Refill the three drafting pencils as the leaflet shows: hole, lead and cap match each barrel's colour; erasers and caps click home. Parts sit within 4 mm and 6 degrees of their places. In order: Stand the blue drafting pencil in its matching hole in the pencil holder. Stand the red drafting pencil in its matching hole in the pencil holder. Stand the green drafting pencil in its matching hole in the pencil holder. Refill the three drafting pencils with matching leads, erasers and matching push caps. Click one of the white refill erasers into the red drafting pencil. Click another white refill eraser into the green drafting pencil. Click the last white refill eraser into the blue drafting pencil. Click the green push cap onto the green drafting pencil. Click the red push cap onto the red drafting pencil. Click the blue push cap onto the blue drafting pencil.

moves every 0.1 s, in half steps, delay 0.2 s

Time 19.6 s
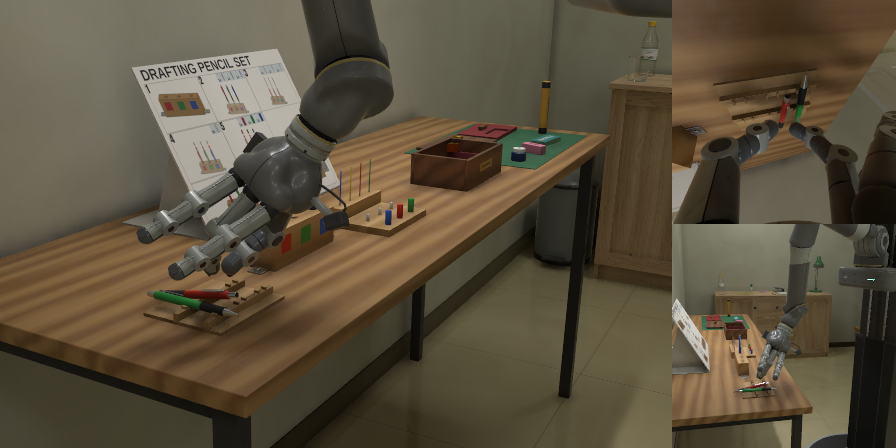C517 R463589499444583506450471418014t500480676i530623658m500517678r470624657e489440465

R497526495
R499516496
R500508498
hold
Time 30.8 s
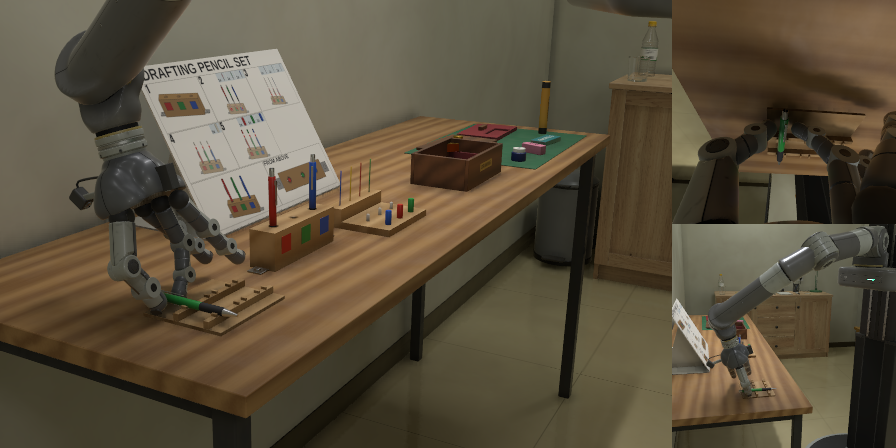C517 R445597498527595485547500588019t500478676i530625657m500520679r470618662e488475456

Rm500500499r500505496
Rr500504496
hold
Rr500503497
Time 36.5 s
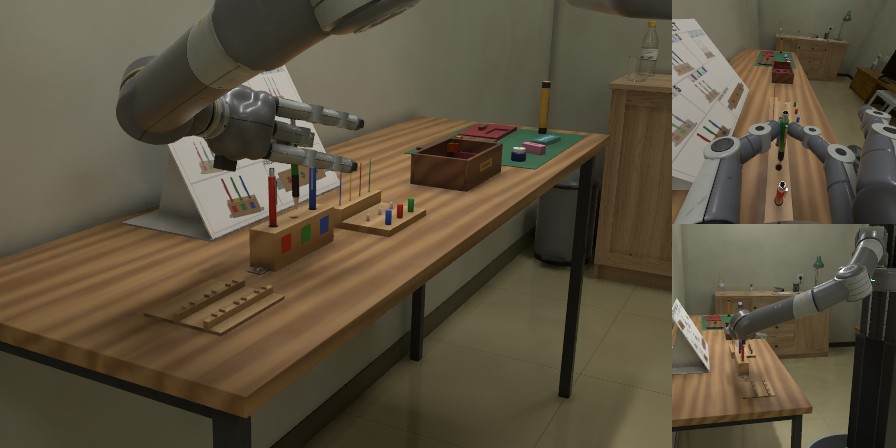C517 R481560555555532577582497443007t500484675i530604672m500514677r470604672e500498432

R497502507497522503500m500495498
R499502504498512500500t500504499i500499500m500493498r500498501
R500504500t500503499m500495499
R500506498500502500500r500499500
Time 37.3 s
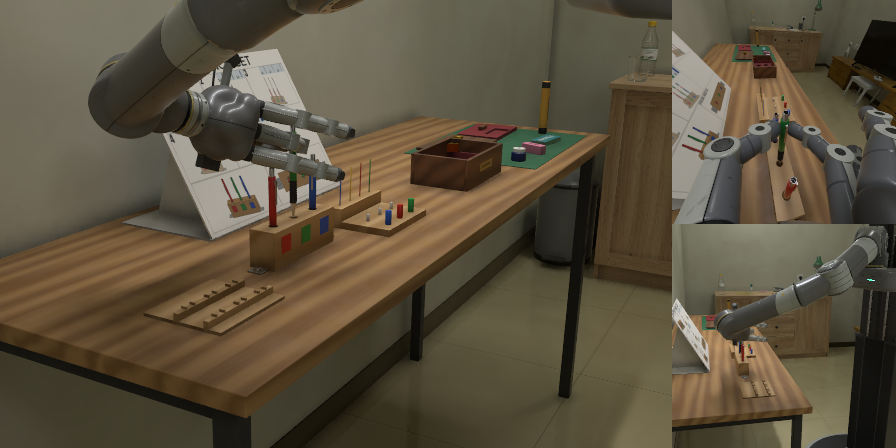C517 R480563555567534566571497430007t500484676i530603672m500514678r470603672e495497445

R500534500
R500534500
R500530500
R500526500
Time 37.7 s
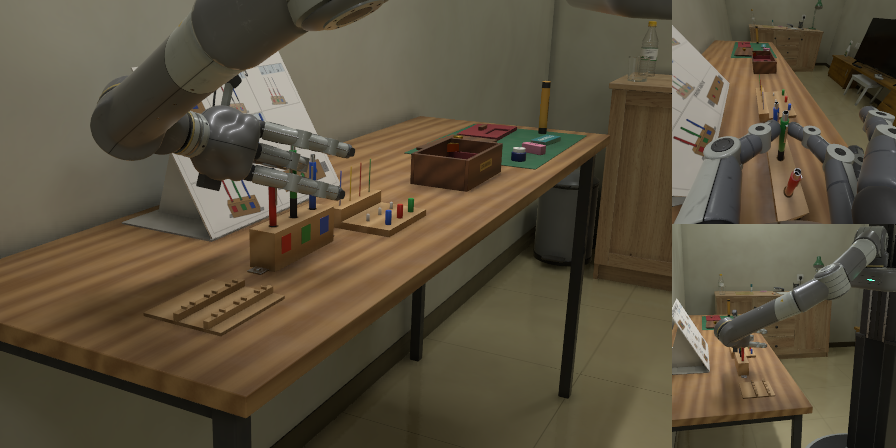C517 R480571555567534566571497430007t500484676i530604671m500513678r470604671e496501448

R502516500
R500506500
R500502500
hold
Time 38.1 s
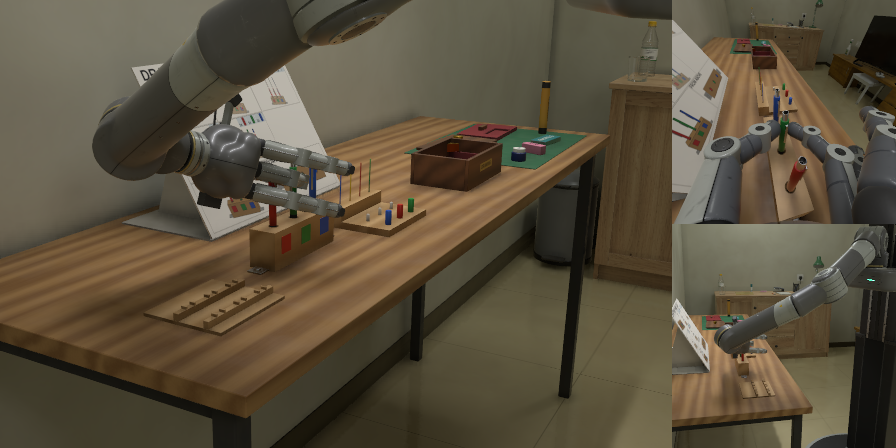C517 R480575555567534566571497430007t500484676i530604671m500513678r470604671e496503450

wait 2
Rt500502499m500498499
Rt500499500m500499500
Rt500498500m500501500
Rt500497500m500503500
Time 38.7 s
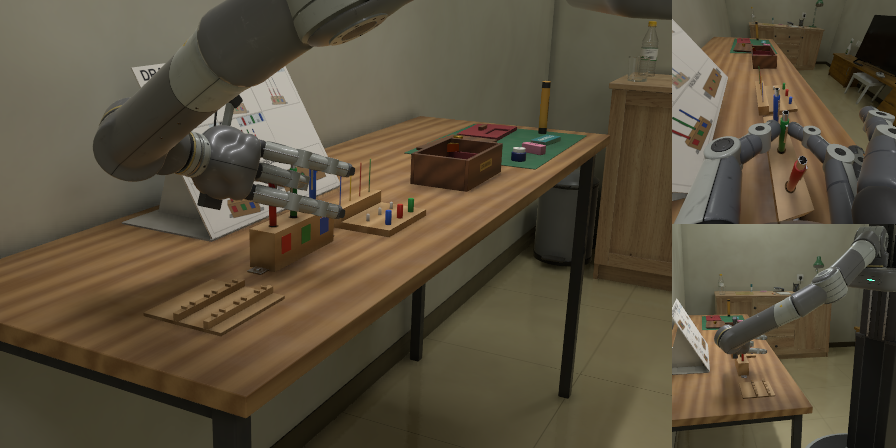C517 R480575555567534566571497430007t500483676i530604671m500514678r470604671e496503450

Rt500497500m500504500
Ri500501499r500501499
Ri500511494r500511493
Rt500499500i500515490m500501500r500513492
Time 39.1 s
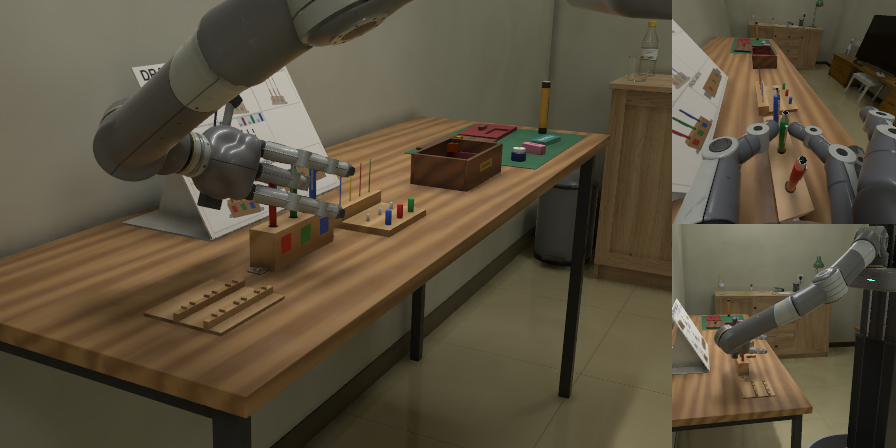C517 R480575555567534566571497430013t500480676i530604671m500517678r470604671e496503450

R497498497i500514490m500501500r500512492
R492492491t500499500i500509492r500510492
R487484486i500506495r500508494
R482472483i500504497
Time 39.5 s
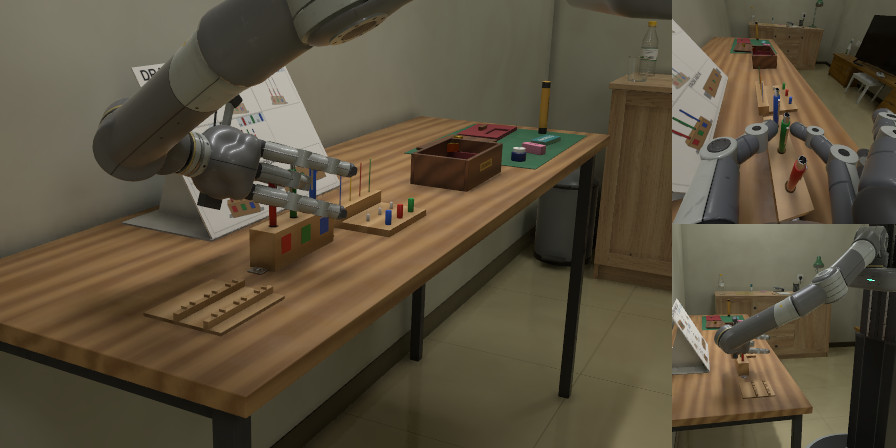C517 R480575555567534566571497430016t500479676i530620660m500519678r470619662e496502450

R488460492495500503500r500503498
R503450512485498507500
R518452535474496514500
R531468557459494519500
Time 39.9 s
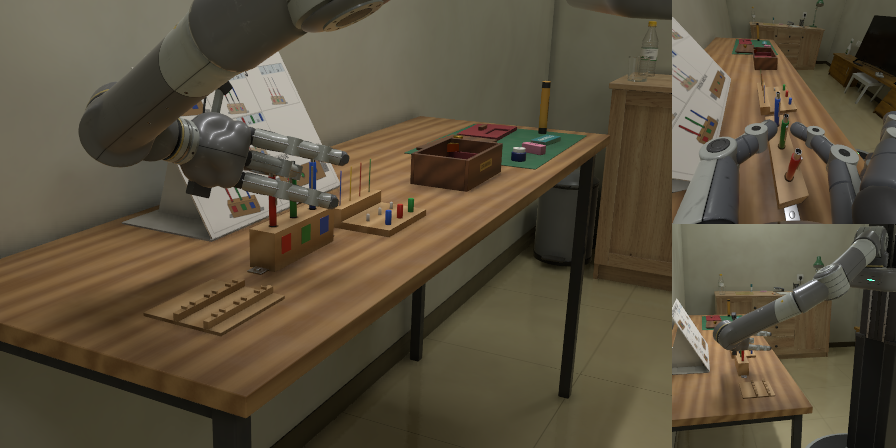C517 R477568553566538566572496430017t500479676i530625657m500519678r470625657e494495445

R538484572450492523500r500501499
R541492575449490527500
R541494575449488529500
R542494573449488529500
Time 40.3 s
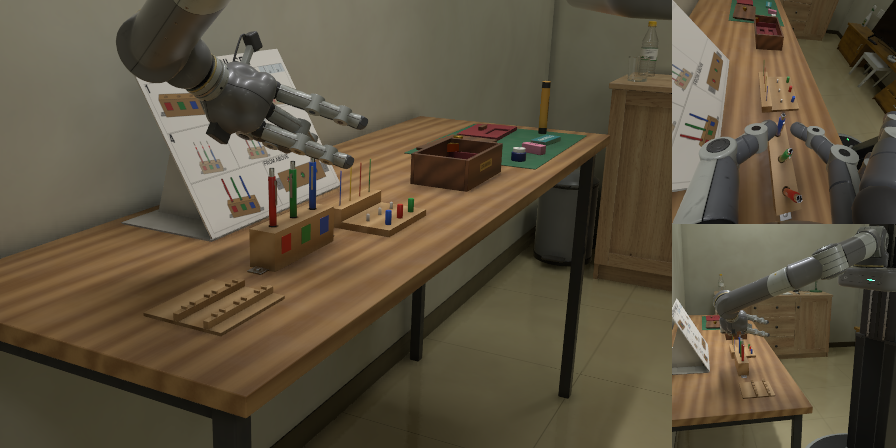C517 R484563566555566552576486437017t500479676i530624657m500519678r470623658e488473453

R540496573451486529500r500502498e504394640
R541502575452484533500e517430646
R540510571454484532500e528464649
R535530566460486531500e540484649
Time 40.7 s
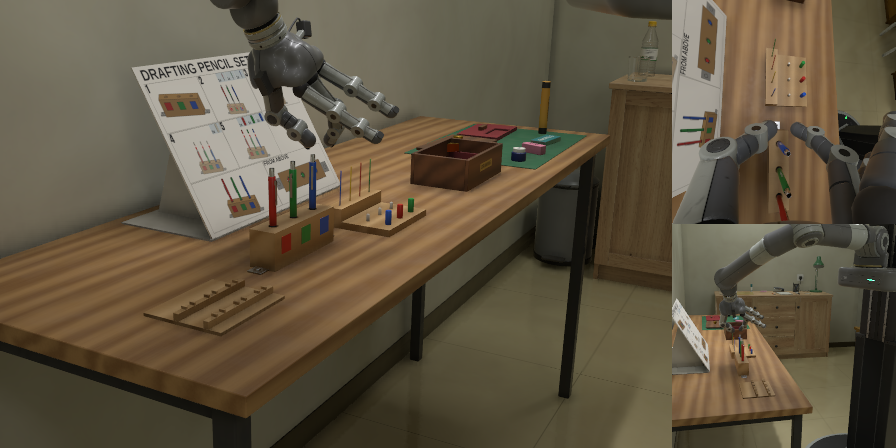C517 R493563581533591525585482451017t500479676i530624657m500519678r470623659e488452483

R531550557467488528500
R521546539478490519500
R510532518488494513500
R503516503495498505500
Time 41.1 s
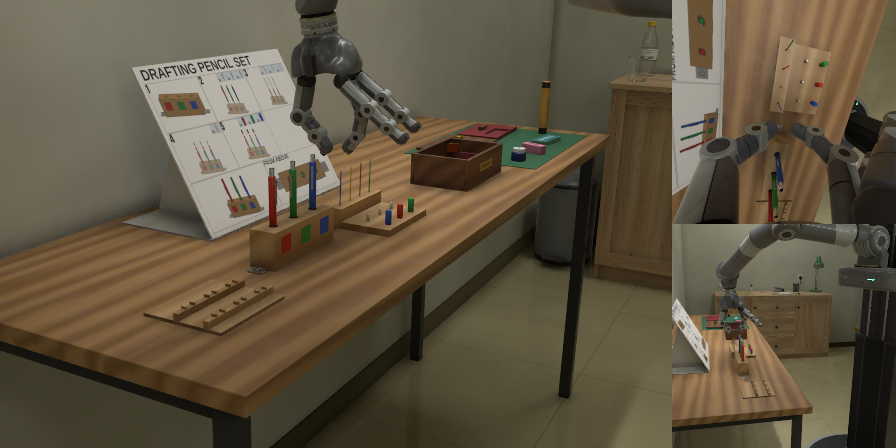C517 R500571595512599501593489464017t500479676i530624657m500519678r470623659e497451511

R500506500498500502500
hold
hold
hold
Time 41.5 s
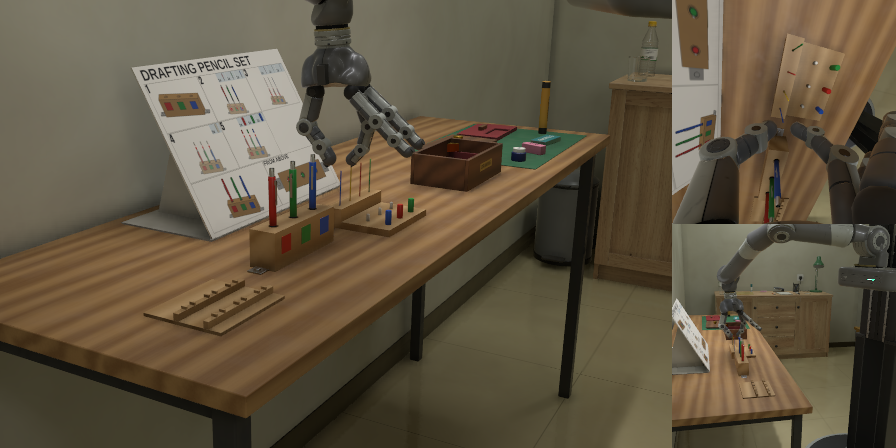C517 R500574596508600497594492466017t500479676i530624657m500519678r470623659e498452515

hold
hold
R500502500t500502500m500498500r500502498
R500504500t500503499i500498502m500495498r500501499
R500510500t500502500i500500499m500498500r500502498
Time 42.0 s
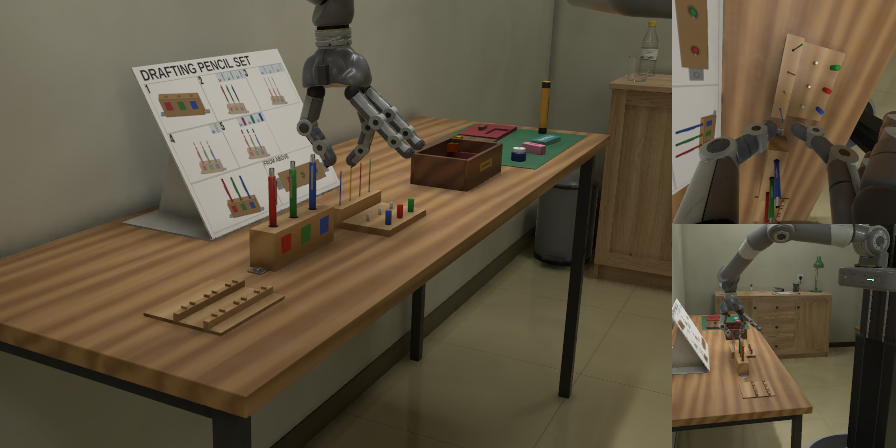C517 R500574596508600497594492466016t500479676i530624657m500519678r470623659e498452515

R500516500t500502499i500499501m500496499r500501499
R500522500t500499501i500501499m500502501r500503497
R500524498t500502499i500501499m500497499r500502498
R500520498t500500501i500503497m500501501r500505496
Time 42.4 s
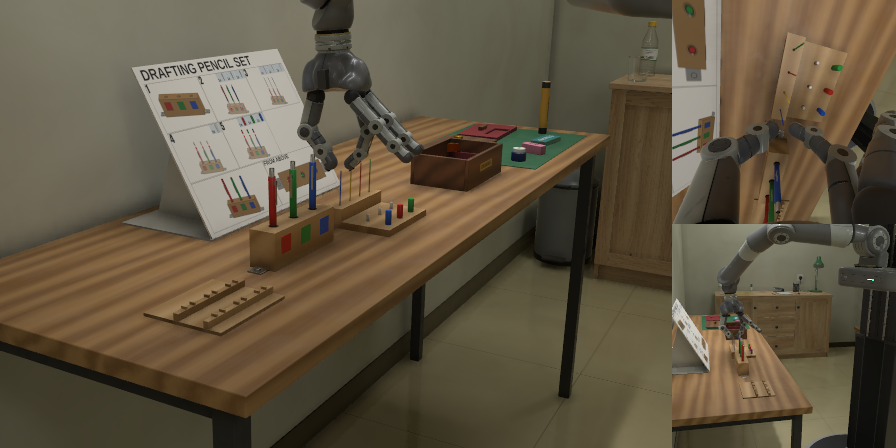C517 R500577596508600497594492466011t500481675i530622660m500515677r470621660e499455515

R500512500
Ri500504496r500503497
Rm500501500
Ri500504496
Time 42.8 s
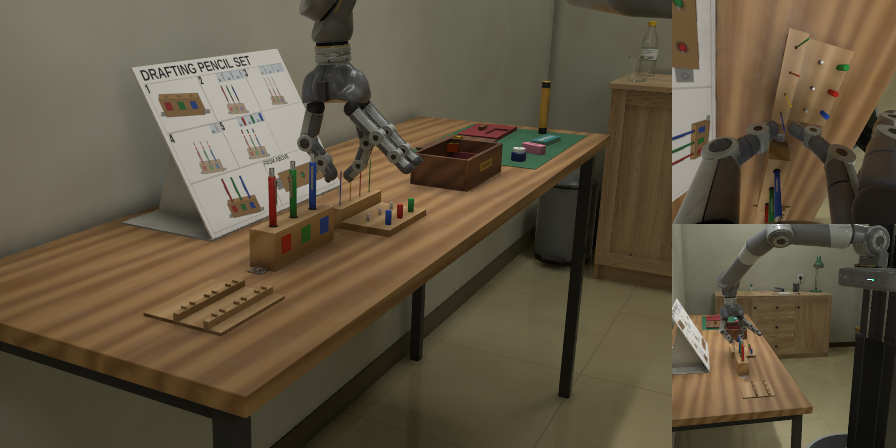C517 R500581596508600497594492466012t500481676i530622660m500516678r470624657e499457516

Ri500503497
Rt500502500i500504496m500498500
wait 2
Rt500502500m500498500
Rt500502500
Rt500502500
Rt500503500m500498500
Rt500503500
hold
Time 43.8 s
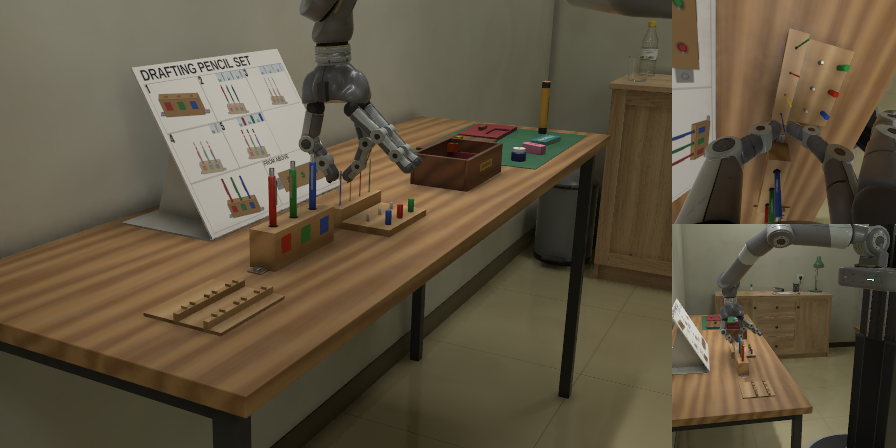C517 R500580596508600497594492466005t500485676i530621660m500513678r470624657e499457516

Rm500498500
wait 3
R500494500
R500486500
R500464500
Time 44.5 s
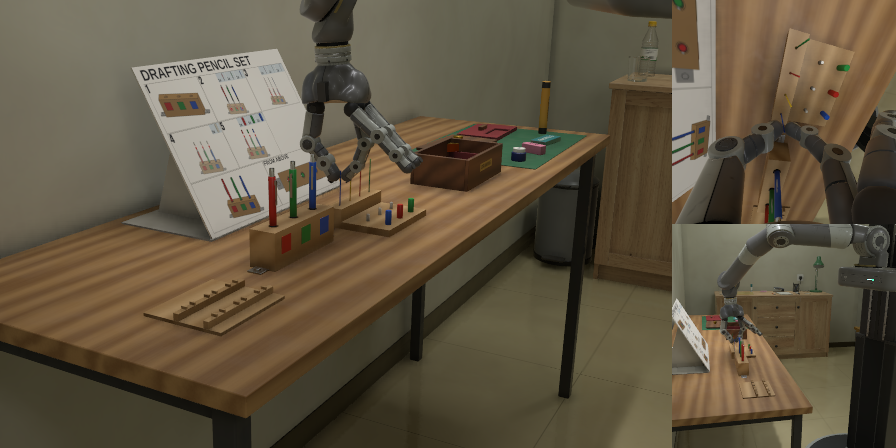C517 R500580596508600497594492466001t500487676i530621660m500511678r470624657e499456516

R502442500
R500424498
R499416496
R492410483
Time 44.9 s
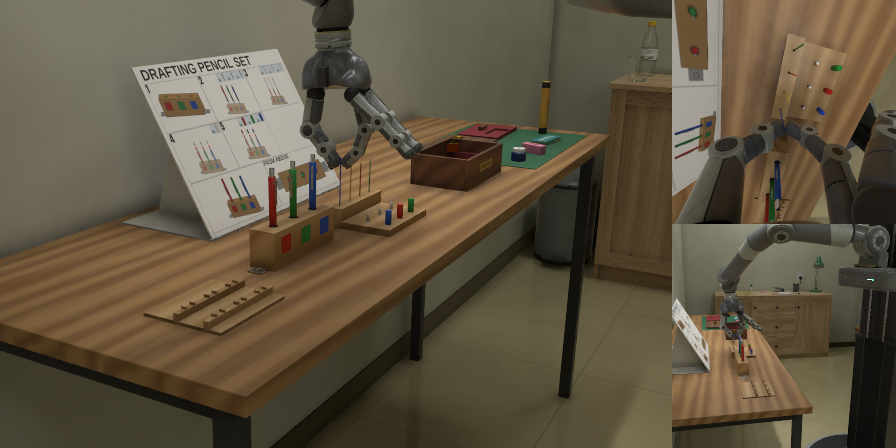C517 R500571596508600497594492466001t500487676i530621660m500511678r470624657e498448513

R484412463
R471416433
R462428408
R459450403
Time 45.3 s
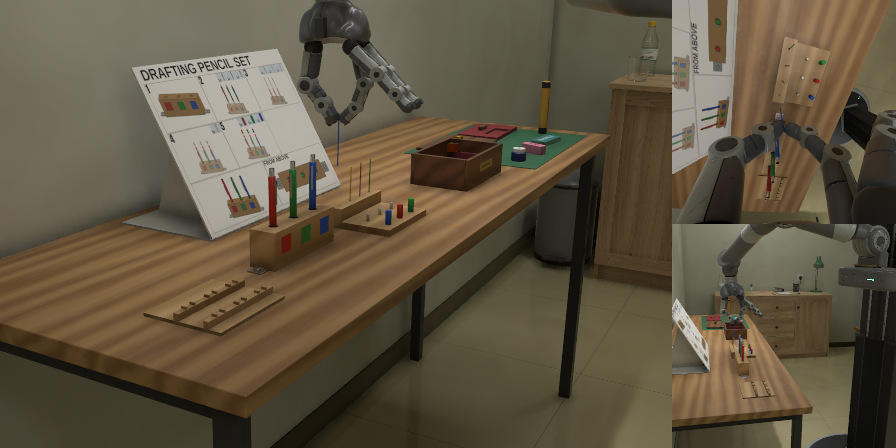C517 R498551590507600498594492466001t500487676i530621660m500511678r470624657e497433502

R460474410
R472490438
R487498468
R496500489
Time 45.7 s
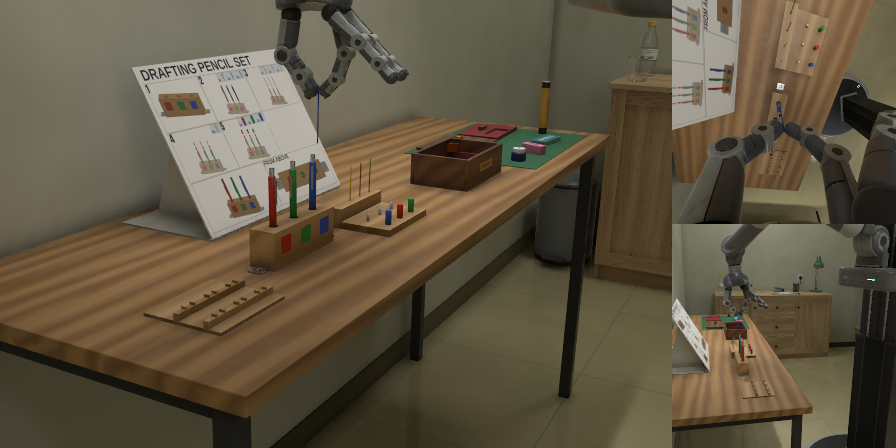C517 R489541569507600498594492466001t500487676i530621660m500511678r470624657e496424485

hold
hold
hold
hold
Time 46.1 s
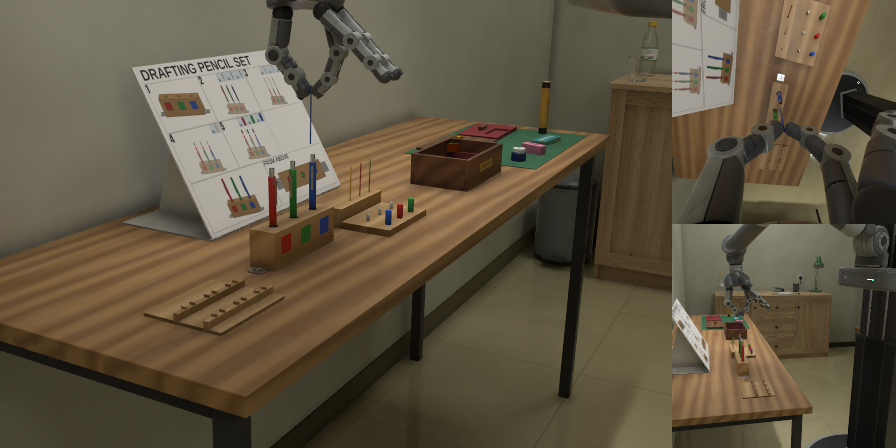C517 R488541568508600497594492466001t500487676i530621660m500511678r470624657e496424484

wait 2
R500504502
R503506503
R505508505
R505510505
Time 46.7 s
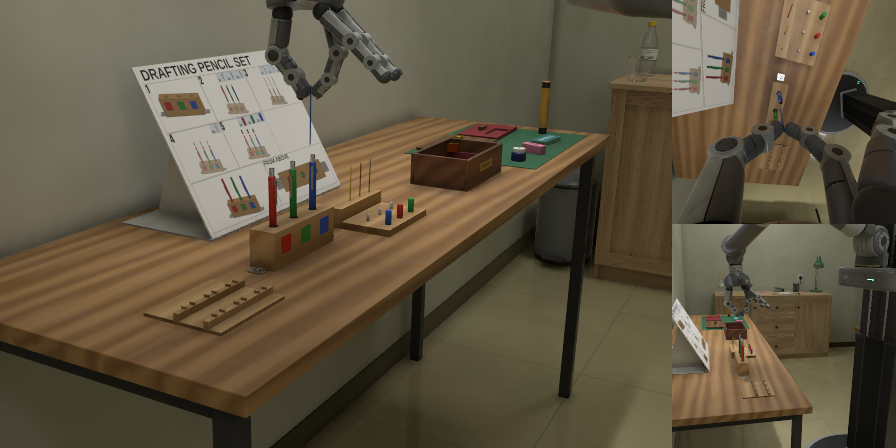C517 R488542568508600497594492466001t500487676i530621660m500511678r470624657e496424485

R503510503
R502508502
R502512500
R502516500
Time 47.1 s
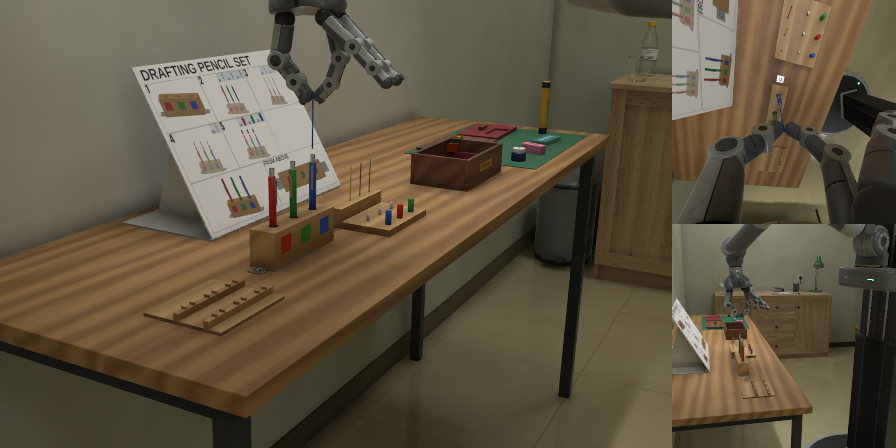C517 R489544569508600497594492466001t500487676i530621660m500511678r470624657e496426486

R500514500
R500514500
R500522500
R500532500
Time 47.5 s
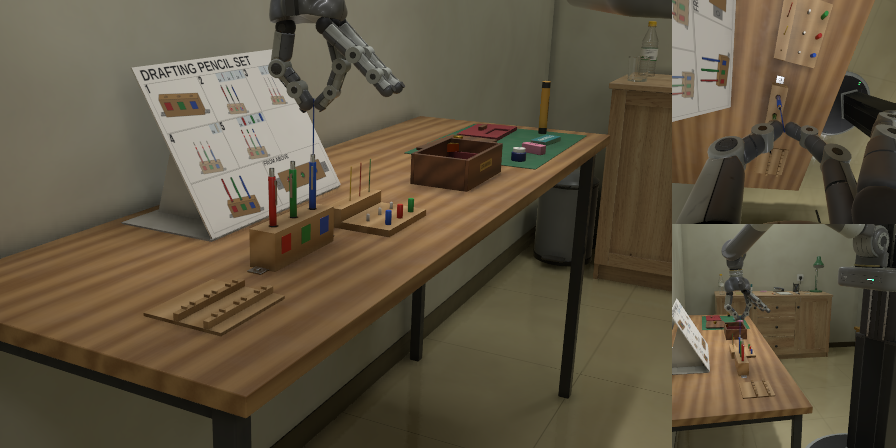C517 R489547569508600497594492466001t500487676i530621660m500511678r470624657e495428487

R500542500e488534503
R498546500e488536503
R498544498502500500500e491532506
R500538500e495522505
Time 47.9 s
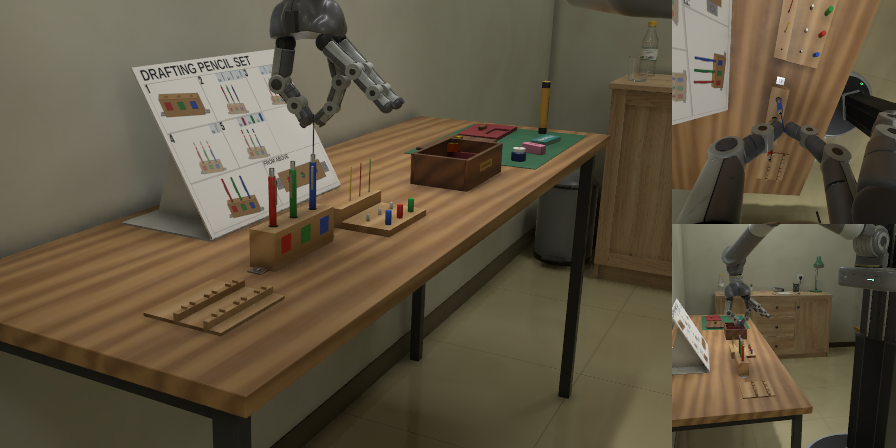C517 R489555569508600497594491466001t500487676i530621660m500511678r470624657e493434488

R502526500
R500512500500500500500
R500504500
hold
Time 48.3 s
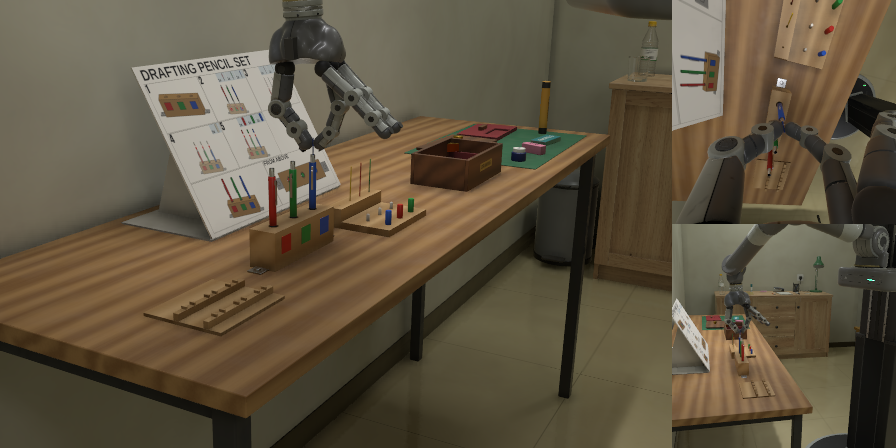C517 R489562569508600498594491466001t500487676i530621660m500511678r470624657e492438489

hold
Rt500495500m500506500
hold
R500494500
R503486503500498500500m500502500
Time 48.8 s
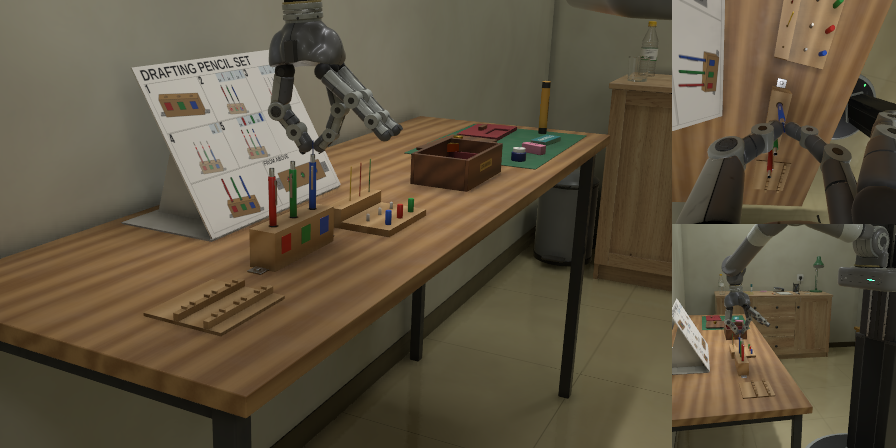C517 R489562569508600497594491466005t500485676i530621660m500513678r470624657e492438489

R507482515500494500500
R515480530500488500500
R526486554500476500500
R534496574500468500500
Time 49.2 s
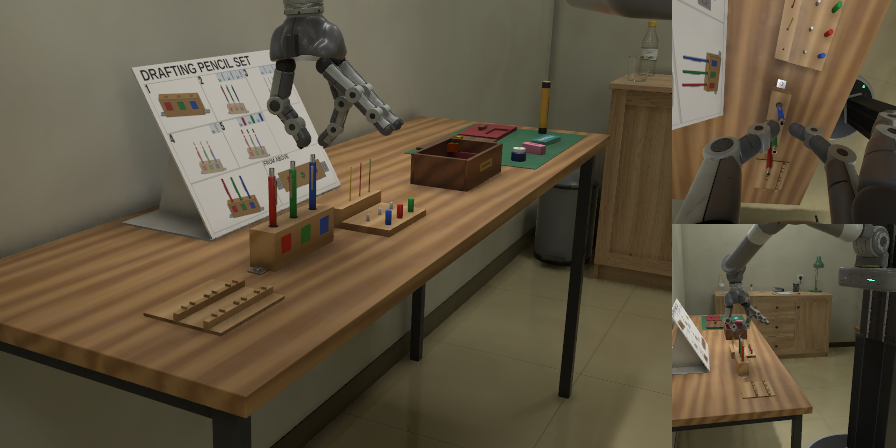C517 R490559571508600498595491469011t500482676i530621660m500517678r470624657e493436491

R544502589500464500500
R547504594500460500500
R547520594500460502500
R542540591500462502500
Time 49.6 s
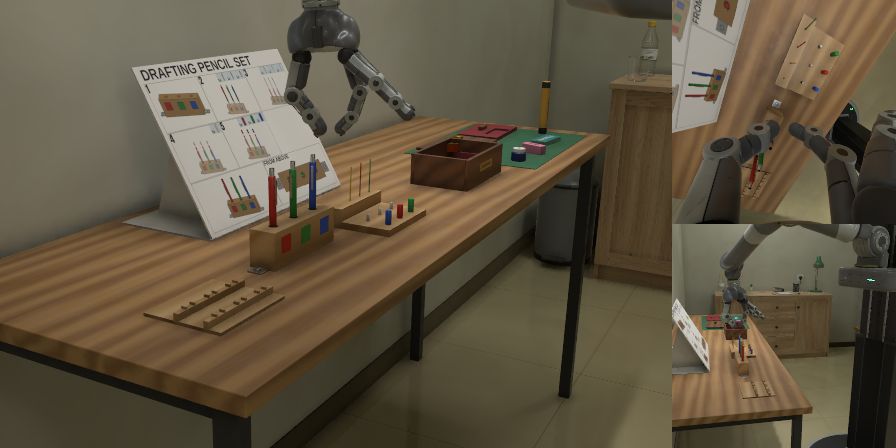C517 R500559591509600500600491498011t500482676i530621660m500517678r470624657e497440506

R538558580500466500500
R530566565502472500500
R519550539502484502500
R508528517502492502500
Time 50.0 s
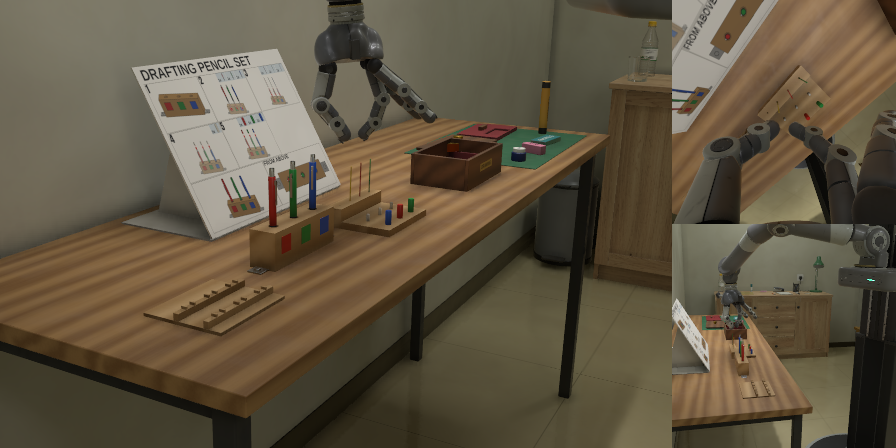C517 R508568607509600501597491523011t500482676i530621660m500517678r470624657e503452523

R501510504
R500502500
R500500500
hold
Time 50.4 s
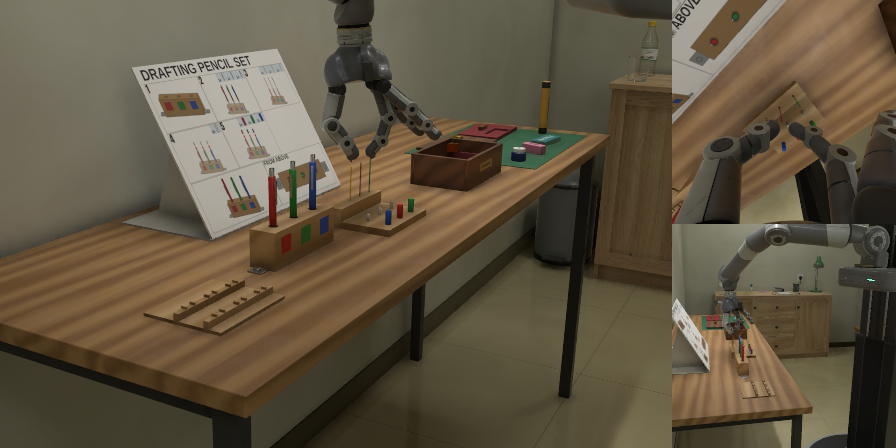C517 R509574611508600502595491528011t500482676i530621660m500517678r470624657e505455525

hold
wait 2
R498502500
R498506500
R500512500
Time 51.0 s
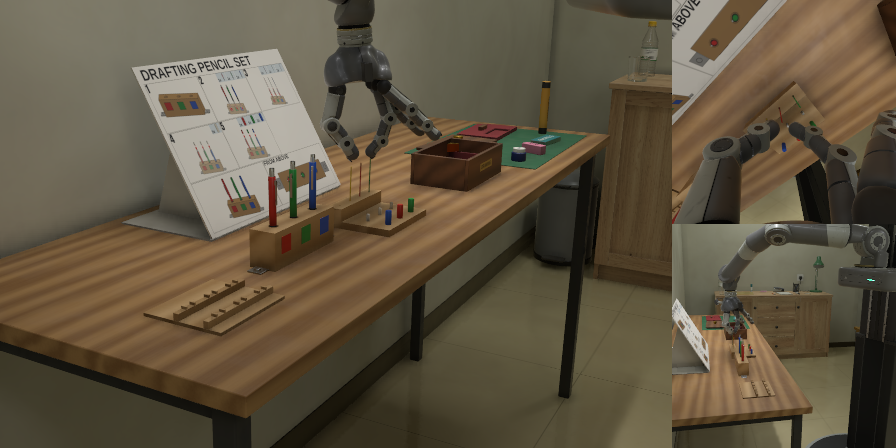C517 R509574611508600502596491528011t500482676i530621660m500517678r470624657e505455525

R500518500
R498524500
R498526500
R500518500
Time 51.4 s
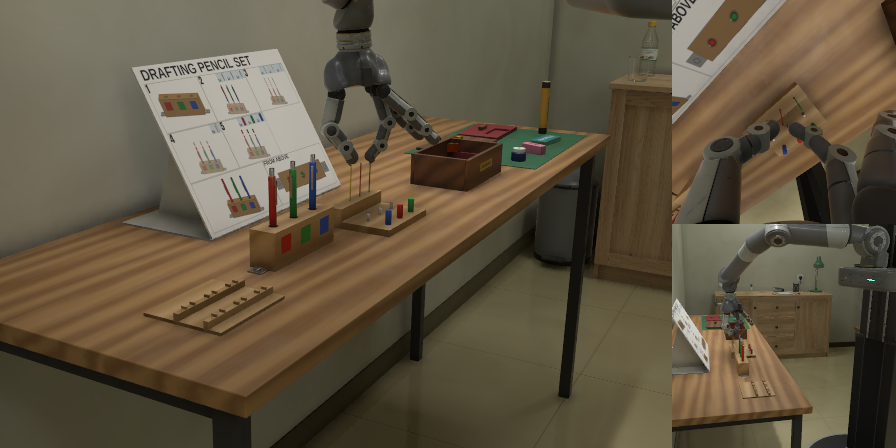C517 R509577612508600502596491528011t500482676i530621660m500517678r470624657e505458526

R502510500
hold
hold
hold
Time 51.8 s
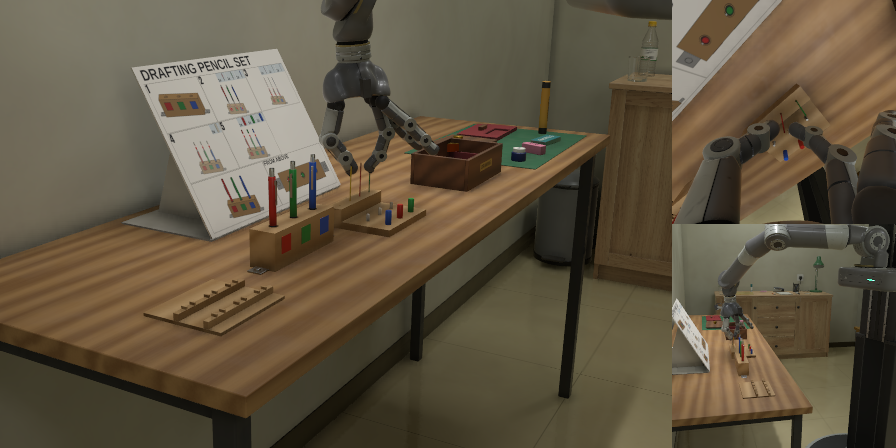C517 R509581612508600502596491528011t500482676i530621660m500517678r470624657e505460526

Rt500502500m500498500
R500500500
Rt500502500
Rt500503500m500498500
hold
Rt500503500
Rm500498500
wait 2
